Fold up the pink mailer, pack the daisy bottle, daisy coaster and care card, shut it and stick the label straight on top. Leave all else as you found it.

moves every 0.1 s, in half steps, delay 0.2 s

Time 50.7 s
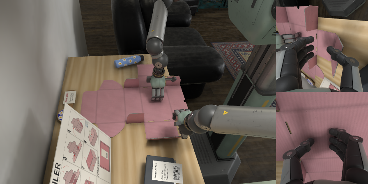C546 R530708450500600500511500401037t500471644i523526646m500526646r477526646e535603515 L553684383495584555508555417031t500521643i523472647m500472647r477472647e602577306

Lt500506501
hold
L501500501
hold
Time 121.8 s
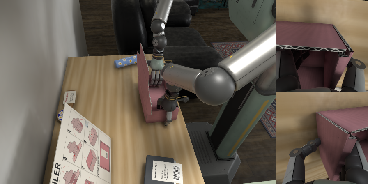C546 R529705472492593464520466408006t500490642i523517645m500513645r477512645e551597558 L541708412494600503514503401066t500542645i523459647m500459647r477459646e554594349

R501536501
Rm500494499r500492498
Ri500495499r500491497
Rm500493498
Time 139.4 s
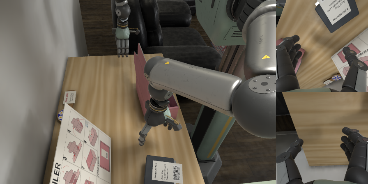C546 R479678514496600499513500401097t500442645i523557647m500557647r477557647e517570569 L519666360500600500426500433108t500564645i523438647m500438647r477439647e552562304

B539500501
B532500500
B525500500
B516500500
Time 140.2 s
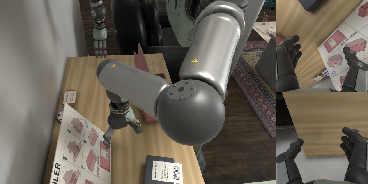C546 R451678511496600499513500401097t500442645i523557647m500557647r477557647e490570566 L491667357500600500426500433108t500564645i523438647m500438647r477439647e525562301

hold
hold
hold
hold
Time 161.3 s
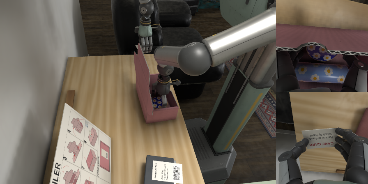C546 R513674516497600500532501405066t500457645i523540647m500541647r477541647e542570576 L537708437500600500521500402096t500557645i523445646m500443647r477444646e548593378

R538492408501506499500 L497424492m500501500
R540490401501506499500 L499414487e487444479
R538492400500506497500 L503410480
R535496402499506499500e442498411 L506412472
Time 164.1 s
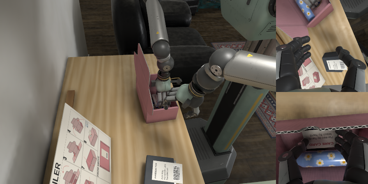C546 R535703438500600500520500402066t500457645i523540647m500541647r477541647e521593499 L542652378476593528586534462061t500544645i523465646m500465647r477465646e609562311

R500498503 L501498504501498501500t500489500i500505500m500505500r500504500
Lt500488500i500504500m500503500r500503500
Lt500499499i500501500m500501500r500501500
L501498501t500495499i500504500m500504500r500504500
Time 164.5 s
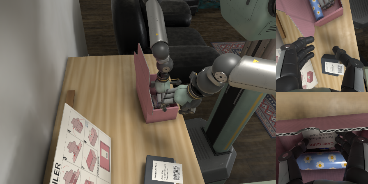C546 R535705439500600500521500402066t500457645i523540647m500541647r477541647e521594499 L540651378472590532590536476043t500535645i523473647m500474647r477473646e614563311

Li500501500m500501500r500501500
Lt500495500
R500500503 L501498504t500496500
L501498504t500499500i500501500m500501500r500501500
Lt500494499i500504499m500504499r500504500
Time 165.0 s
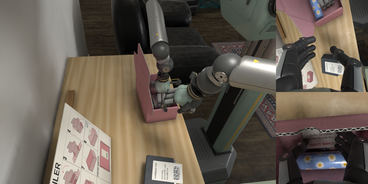C546 R535704439500600500521500402066t500457645i523540647m500541647r477541647e521594499 L540651378472590532590536476035t500529645i523476647m500476647r477476646e615563310

Lt500498500i500500501m500499500r500500501
Lt500496500i500501500m500501500r500501500
Rt500507500i500496500m500497500r500496500 L489498503511484497500t500500501i500498500m500498500r500498500
Rt500501500i500501500m500502500r500501500 L466496506533454493500i500499500m500499500
Rt500495500i500507500m500507500r500506500 L453502507548434491500
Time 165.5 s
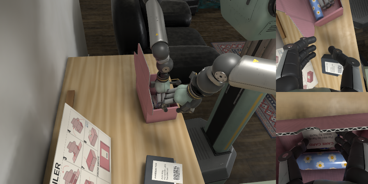C546 R535705439500600500521500402066t500457645i523540647m500541647r477541647e521594499 L540651378472590532590536476030t500525644i523477647m500477646r477477647e614563311

Rt500493500i500508500m500508500r500508500 L452516509554432489500t500501500
R500478503t500492500i500508500e493482499 L458528511542450491500
R497444503t500495500i500504500e484462504 L462536513521478496500
R492418511e479448518 L472530511
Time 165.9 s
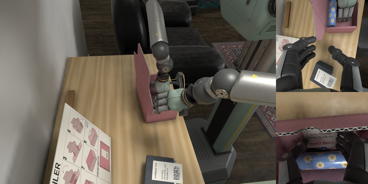C546 R535705439500600500521500402074t500454645i523545647m500546647r477545647e521594499 L530652379461580545592530526031t500525645i523476647m500476646r477476646e617566310

R489408525 L489512508e476502504
R487404535
R489406540 L503496503
R492426531
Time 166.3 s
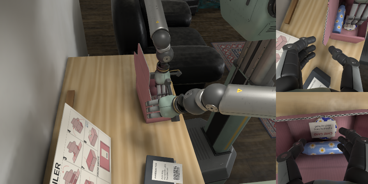C546 R533689441500600500520500402081t500450645i523549647m500548647r477549647e517583504 L524659381459577549590524537032t500526645i523476647m500476646r477476646e612569311

R496466516
hold
hold
hold
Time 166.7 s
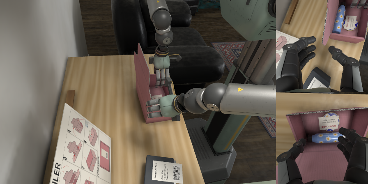C546 R531674447500600500521500402081t500449645i523549647m500548647r477549647e515574512 L524658381458577549589525537032t500526645i523476647m500476646r477476646e612568311

hold
hold
R504500504 L504496504
hold
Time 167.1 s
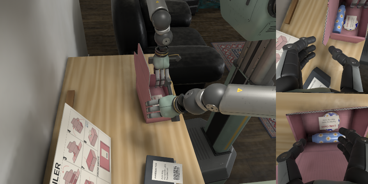C546 R531674447500600500520500402081t500449645i523549647m500548647r477549647e515574511 L524659381458577549589525537032t500526645i523476647m500476646r477476646e612568311

hold
hold
hold
R501480547496490501500t500505500i500497500m500497500r500496500
R500462591490478504500t500509500i500494500m500493500r500493500
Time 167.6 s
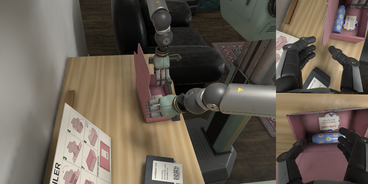C546 R531674447500600500520500402081t500449645i523549647m500548647r477549647e515574512 L524658381458577549589525537032t500526645i523476647m500476646r477476646e612568311

R499458609483458508500t500512500i500491500m500490500r500490500e520460650
R496460606477440514500t500510500i500489500m500489500r500489500
R490462598476434518500i500489500m500488500r500488500e568468672
R485466592479436521500t500507500i500488500m500488500r500488500e589474668
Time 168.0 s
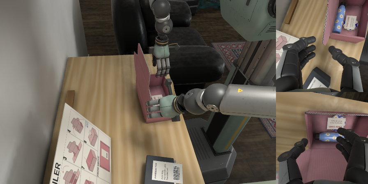C546 R530668462497600493538494408069t500456645i523544647m500543647r477543647e517569533 L524658381458577549589525537032t500526645i523476647m500476646r477476646e612568311

R479468589482438524500t500509500i500488500m500488500r500488500e612484657 L501500499500498500500
R475468588482438527500t500511500i500493500m500495500r500495500e634492643
R466466585482438530500t500505500i500494500m500495500r500495500
R452464579482438535500t500506500i500496500m500497500r500497500
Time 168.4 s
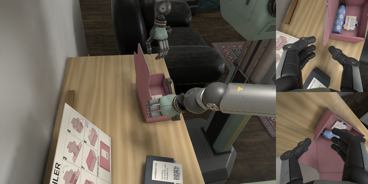C546 R527660482490596473578491438047t500464645i523531647m500529647r477529647e536563570 L524658381458577549589525538032t500526645i523476647m500476646r477476646e612568311

R438464559483438540500t500502500i500498500m500498500r500499500
R424470514484438544500t500507498i500496499m500496499r500497499
R417488470487446541500t500502500i500499500m500499500r500499500
R428522439494470523500t500503499i500498499m500498499
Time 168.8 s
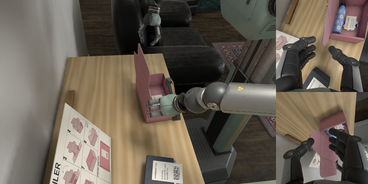C546 R516652498483587454598508480036t500471645i523525647m500525647r477525647e564563591 L524658382458577548589525538032t500526645i523476647m500476646r477476646e612568311

R450542436499492507500t500500501i500501500m500501500
R479530462e449502469 L503498500
Ri500501500e483496489
hold
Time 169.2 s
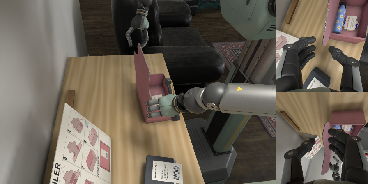C546 R500655488481581444596526504031t500474645i523523646m500523646r477524647e553565585 L524659381458577548589525538032t500526645i523476647m500476646r477476646e612568311

hold
hold
hold
R497500497
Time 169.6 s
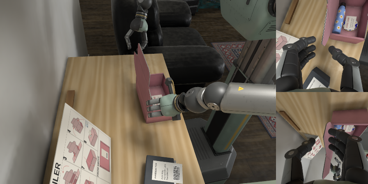C546 R500656487480581444596527504032t500474645i523524646m500524646r477524647e552564583 L524658382458577548589525538032t500526645i523476647m500476646r477476646e612568311

R499500496
hold
hold
hold
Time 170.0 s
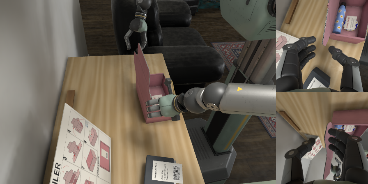C546 R499657486480581444596526504032t500474645i523524646m500524646r477524647e551564583 L524658381458577548589525538032t500526645i523476647m500476646r477476646e612568311

R501498501
R506514492t500505499i500497500m500497500r500497500 L497514511500502500500t500496500i500504500m500503500r500503500
R511542475t500506499i500495500m500496500r500495500 L490540530t500495500i500505500m500504500r500505500
R514550469m500496500r500495500 L489550537499502501500t500495500i500505500m500504500
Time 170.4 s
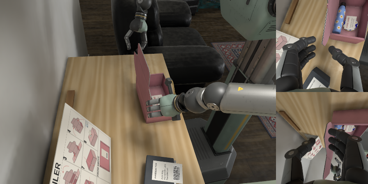C546 R499657486480581444596526504032t500474645i523524646m500524646r477524647e551564583 L524658381458577548589525538032t500526645i523476647m500476646r477476646e612568311

R508538477t500505500i500495500m500496500r500495500 L493536527t500495500i500505500m500504500r500505500
R504518487t500505500i500495500m500496500r500495500 L500518514t500495500i500505500m500504500r500505500
R507504496m500496500r500495500 L504506507t500495500i500505500m500504500r500505500
Rt500505500i500495500m500496500r500495500 Lt500495500i500505500m500504500r500505500
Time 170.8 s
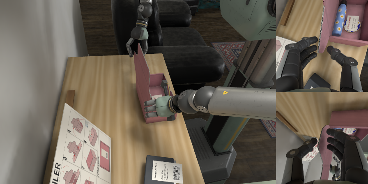C546 R501666481480581445596526504023t500479645i523519646m500520646r477519647e546568579 L522667388458577549590526536023t500521645i523481647m500480646r477481646e604573313

R503498500t500505500i500495500m500496500r500495500 Lt500495500i500505500m500504500r500505500
Ri500495500m500496500r500495500 Lt500495500i500505500m500504500r500505500
Rt500505500i500495500m500496500r500495500 Lt500495500i500506500m500504500r500505500
Rt500505500i500495500m500496500r500495500 Lt500495500i500506500m500504500r500505500
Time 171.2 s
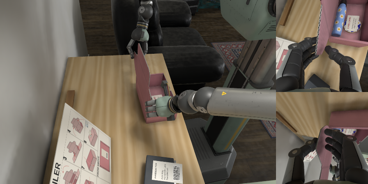C546 R502666480480581445596527504013t500484645i523514646m500515646r477513647e545569578 L522668388458577549590526536013t500516645i523487647m500485646r477486647e604573314

Ri500495500m500496500r500495500 Lt500495500i500506499m500504500r500505500
Rt500505500i500495500m500496500r500499500 Lt500495500i500501499m500505500r500505500
Rt500499500i500499500m500496500 Lt500500499m500505500r500504500
Rm500495500 Lt500501500m500505500r500501500
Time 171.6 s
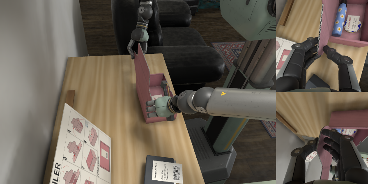C546 R501667480480581445596526504005t500488645i523509647m500512646r477509647e545569578 L522668388458577549590526536005t500511645i523491647m500489646r477491647e604573314

Rt500499499i500500499m500495500 Lt500494498i500504499m500502499r500503499
Rt500507497i500496498m500499499r500496498 Lt500484493i500508497m500505497r500506497
Rt500517493i500491497m500495497r500491497 Lt500476488i500512495m500509495r500511495
Rt500524488i500488495m500491495r500488495 Lt500476486i500514494m500511494r500513494
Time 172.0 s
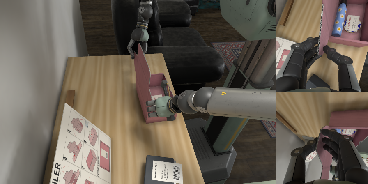C546 R501667480480581445596526504002t500487645i523508647m500507647r477509647e545569578 L522668388458577549590526536001t500511645i523491647m500493647r477494647e604573314

Rt500524487i500487495m500489495r500487495 Lt500477487
Ri500487494m500489495r500487494 Lm500512495
R503496503 L500496497
Lr500513493
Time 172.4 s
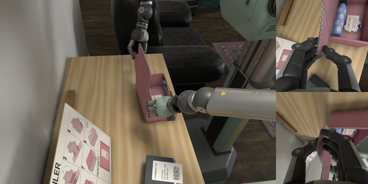C546 R502667480480581445596526504000t500491644i523506646m500507646r477508647e545569578 L522668388458577549590526536000t500508645i523492647m500493646r477494647e604573314

hold
R501498501500502500500
hold
R504498501500502500500 L504498499501498499500
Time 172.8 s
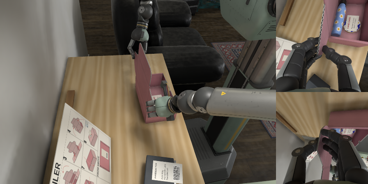C546 R502666480480581444596526504000t500491644i523506646m500507646r477507647e545569578 L522668388458577549590526536000t500508645i523493647m500493646r477494647e604573314

R511496503499514496500 L513498501503486494500
R520496503500526492500 L525498506503476492500
R528498503499530490500 L533498510504470493500
R533500501497530492500 L531500511507470493500
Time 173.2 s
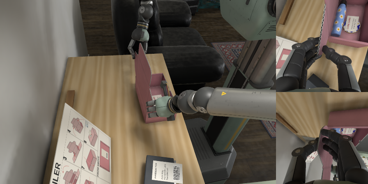C546 R502666480480581445597525502000t500491644i523506646m500507646r477507647e546569579 L522668388458577548589525538000t500508645i523493646m500493646r477494647e604573313

R533500499496532493500 L531502514507470493500
R530500496493532493500 L528502517507470496500i500510495m500512494r500516493
R530502496490530493500 L530504518510472499500e510506499
R530502493489530494500 L530506521511472500500e510510499
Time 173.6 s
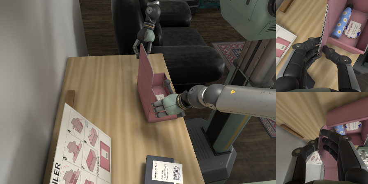C546 R508667481473582450596517476000t500491644i523505646m500507646r477508647e548571580 L529668390452578540578517560000t500508645i523494646m500493646r477493647e609575313

R530504490487530496500 L527506524513472501500
R530506487487528496500t500521489r500486494 L527508527514472500500
R527506487484528496500e501514499 L524510527517472500500
R524506484483528494500e501518499 L518510527517474503500
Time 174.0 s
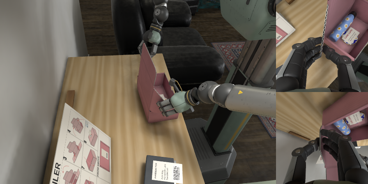C546 R514668480465580451588510454000t500491644i523505646m500507646r477508647e551573582 L534669394444575534563512577000t500508645i523494646m500493646r477493647e612577313

R523504483483526494500e500522494 L516510527517474503500
R521504482482526496500e501526496 L514510528520474503500
R518504482482526496500 L511510528520474503500
R517504483480524494500 L507508527520474503500m500510496r500514494
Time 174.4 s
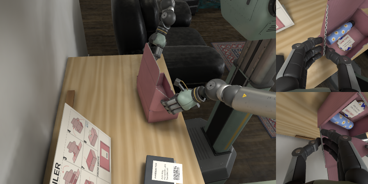C546 R519669478458576450578502437000t500492644i523505646m500507646r477508647e552577582 L538671398438572531548504588000t500508645i523494646m500493646r477494646e613583314

R514502480480524494500 L506508528520476503500
R514502480480524494500 L504508527521476504500
R513500479479524496500i500487494r500486493 L501506527523476503500
R511500477479524496500 L500506528521476501500e483550528
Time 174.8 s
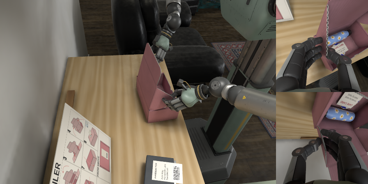C546 R522670474451571449562487422000t500492644i523506646m500507646r477508647e552583580 L540672405430566527527490596000t500509645i523493646m500494645r477494646e612592317

R508500477480524497500 L499504527518474504500e480556534
R506500477483524500500 L497504525517476506500
R508504483486520506500t500519490i500486493m500488494r500485492 L500510523511482511500
R513510490489512514500 L507514518507488518500t500475485i500509497m500509496r500513494
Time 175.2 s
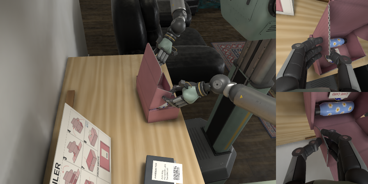C546 R524670470444566450545473415000t500492644i523506646m500507646r477508647e552592577 L540672410424561522508476597000t500510646i523494646m500494645r477494646e609603323

R517514497492502520500 L511518511501498521500
R516516501496494524500 L513522504496506524500
R513516507501488527500 L514524497492512523500
R511516508504486527500t500518491i500484492 L514524494489514523500
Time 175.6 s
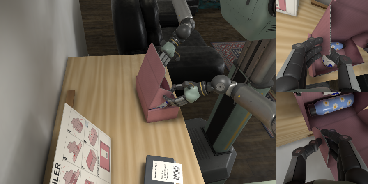C546 R526673468435557450539469413000t500493643i523507647m500507647r477508647e554604571 L541675412416552516501472596000t500510646i523494646m500494645r477493646e610615331

R510518510506488528500 L513524493486514523500
R510518510507490527500e524526496 L511524494484512521500e524514507
R506510506504494516500e520516500 L506516497490508513500e521508504
R504502501 L503506500
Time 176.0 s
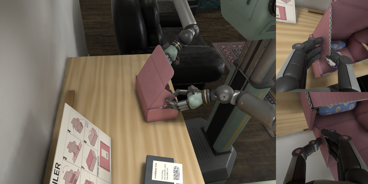C546 R528676470430547446550478416000t500493643i523507647m500507646r477508647e558609570 L544679411411541518511481597000t500510646i523494646m500494645r477494646e613618333

R501500499
hold
hold
Rt500513494i500488494m500491495r500489494
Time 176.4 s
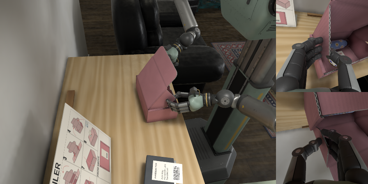C546 R529678471428542445554485417000t500493643i523507647m500507646r477507647e560611570 L545681410408535519516487598000t500510646i523494646m500494645r477494646e616620333

Rt500504498i500496498m500497498r500496498
Rt500499500i500501500m500501500r500501500
Lt500474484m500508497r500512495
Rt500499500r500501500
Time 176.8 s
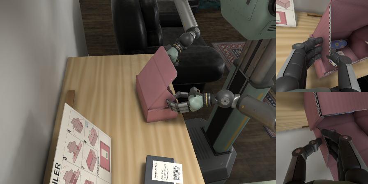C546 R529678471428542445554485417000t500492644i523507647m500508646r477508647e560611570 L545681410408535519516487598000t500510646i523494646m500494645r477494646e616620333

Rt500499500i500501500m500501500
Rt500497500i500503500m500503500r500503500
Rt500492500i500509499m500507499r500507499
Rt500486501i500511500m500510500r500510500
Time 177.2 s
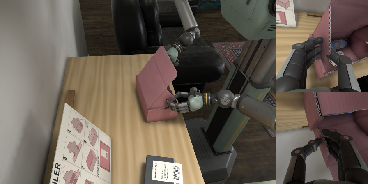C546 R529678471428541445554485417001t500490644i523509647m500509647r477510647e560611570 L545681410408535519516487598000t500510646i523494646m500494645r477494646e616620333

Rt500482501i500512500m500511500r500511500
Ri500511500m500512501r500512500
Rt500488500i500511499m500512500r500512499
Rt500489500i500512500m500512500r500512500
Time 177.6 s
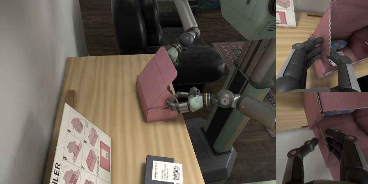C546 R529678471428541445554485417021t500479644i523519647m500518647r477518647e560611570 L545681410409535519516487598000t500510646i523494646m500494645r477494646e616620333

Rt500489500i500512500m500512500r500512500
Rt500490500i500511500m500511500r500511500
Rr500507500
Lt500473483i500507497
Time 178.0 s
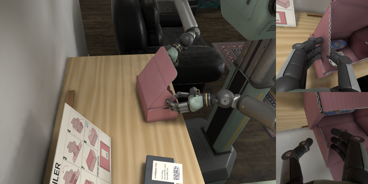C546 R529678471428541445554485417048t500466645i523532647m500532647r477532647e560611570 L545681410409535520516487598000t500510646i523494646m500494645r477494646e616620333

hold
hold
hold
R504498501
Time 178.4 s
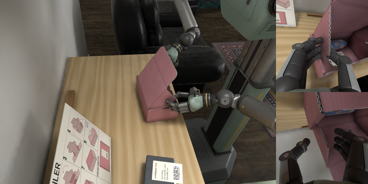C546 R529678471428541445554485417061t500460645i523539646m500539647r477538647e560611570 L545681410409535520516488598000t500510646i523494646m500494645r477494646e616620333

R516488504
R530478507e523498517
R542470514e537498525
R544468527503498500500e524482530
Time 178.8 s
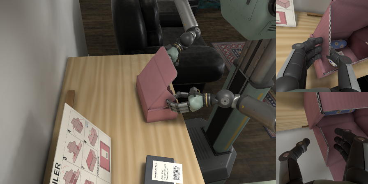C546 R530677472428541445554485417062t500459645i523539646m500539647r477538647e561611571 L545681410409536520516488598000t500510646i523494646m500494645r477494646e616620333

R513466555521486496500e503418557
R479464575537474491500e503352585
R462462566538472490500
R460460545533474490500
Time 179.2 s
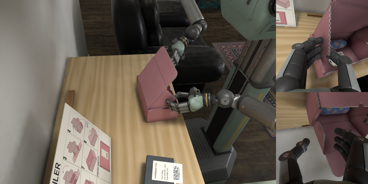C546 R538671476429544445556487418062t500459645i523539646m500539647r477538647e565603579 L545681410409535519516488598000t500510646i523494646m500494645r477494646e616620333

R460458528528474491500
R460458506525474491500
R456458484524474490500
R455460475527472490500
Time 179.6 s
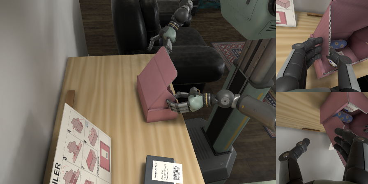C546 R529663489443563447571504429062t500459645i523539646m500539647r477539647e571575593 L545681410409536519516488598000t500510645i523494646m500494645r477494646e616620333

R455458463527468490500
R452454455527466487500
R453454442527462484500
R463452424527456484500e363468400
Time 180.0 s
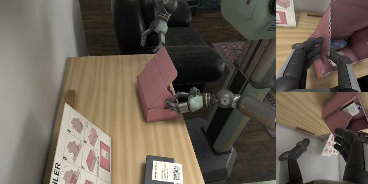C546 R518653484461577450586511450062t500459645i523539646m500539647r477539647e563570590 L545681410409536519516488598000t500510645i523494646m500494645r477494646e616620333

R476454408525452483500
R497464401523450480500
R514472395518448479500 Lt500473482i500506498m500507497r500512495
R525480395514446477500
